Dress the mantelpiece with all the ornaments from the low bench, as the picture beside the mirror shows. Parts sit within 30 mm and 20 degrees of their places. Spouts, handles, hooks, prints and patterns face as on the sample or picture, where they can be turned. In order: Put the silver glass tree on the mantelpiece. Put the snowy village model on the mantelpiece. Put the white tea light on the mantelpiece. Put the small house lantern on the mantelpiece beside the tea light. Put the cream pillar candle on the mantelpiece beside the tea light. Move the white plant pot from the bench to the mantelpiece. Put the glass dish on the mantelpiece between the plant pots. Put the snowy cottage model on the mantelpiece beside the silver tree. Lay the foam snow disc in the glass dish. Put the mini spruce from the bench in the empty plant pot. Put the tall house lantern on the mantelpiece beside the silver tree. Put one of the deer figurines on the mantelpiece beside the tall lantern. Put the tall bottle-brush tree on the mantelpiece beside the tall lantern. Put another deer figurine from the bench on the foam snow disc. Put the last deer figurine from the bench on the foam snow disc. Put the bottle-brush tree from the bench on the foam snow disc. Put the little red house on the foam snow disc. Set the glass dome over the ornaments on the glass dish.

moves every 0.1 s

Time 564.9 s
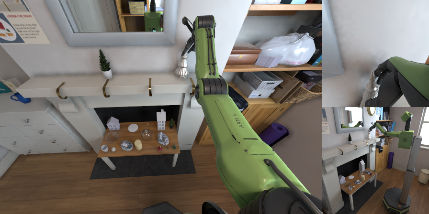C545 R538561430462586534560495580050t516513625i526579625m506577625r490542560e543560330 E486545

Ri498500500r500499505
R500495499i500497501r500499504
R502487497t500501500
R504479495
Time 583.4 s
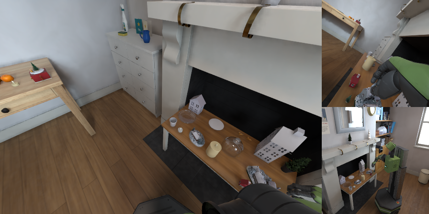C545 R648658270472592527442461572009t515543624i524567625m506569625r490540565e618587239 E486545

R499500500i500496500m500495500
Ri500495500m500495500
Ri500495500m500496500
Ri500495500m500495500
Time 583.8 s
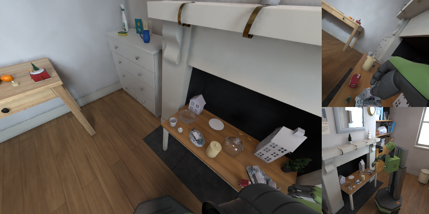C545 R647658270471592527442461572004t515543624i524561625m506563625r490540566e618587239 E486545

Ri500495500m500495500
Ri500495500m500495500
R500499502501499499500t500485500i500506500m500505500
R501499504503496496500t500477500i500516500m500515500
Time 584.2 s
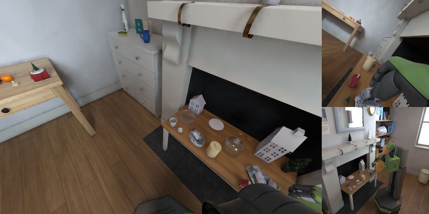C545 R647658271472592527441461571010t515536624i524561625m506562625r490540566e618587239 E486545

R501498507505493493500t500476500i500517500m500518500
R502498509506491491500i500513500
R502497511507489490500
R503497511508488489500
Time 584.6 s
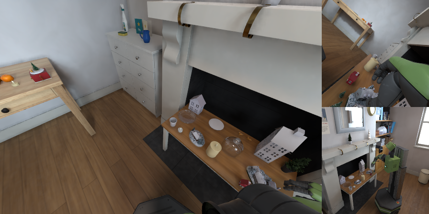C545 R649657275480592533426464557045t515517624i524577626m506577625r490540566e619584240 E486545

R503497511508488489500
R503498511507489489500
R503498510506490490500
R503499508505492492500
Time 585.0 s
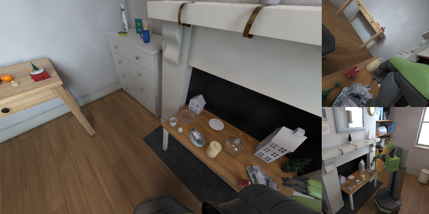C545 R650656280489591540413472540046t515516624i524577626m506577625r490540566e621581242 E486545

R502499505503495495500
hold
hold
hold
R500502500
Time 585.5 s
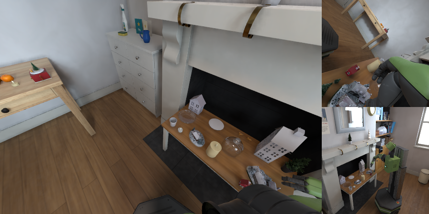C545 R651656281490591541411474537046t515516624i524577626m506577625r490540566e621580243 E486545

R500509500e500509500
R500517500e500517500
R500522500e500521500
R500524500e500523500
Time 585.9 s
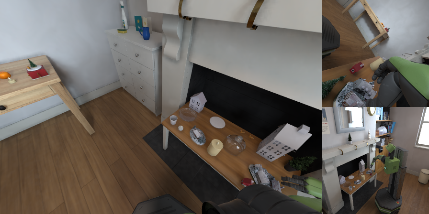C545 R651656281490591541411474537046t515516624i524577626m506577625r490540566e621578243 E486545

R501521500e500522500
R501515500e500516500
hold
hold
